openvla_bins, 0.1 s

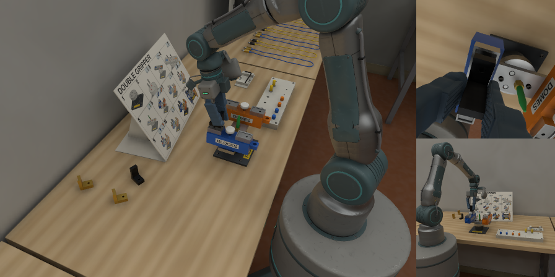R 45 -67 1056, 23 79 57, 40 -61 69, 23. Base. Camera 1695, 3 -74 -67

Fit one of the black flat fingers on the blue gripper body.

128 129 129 128 128 128 0 128 128 128
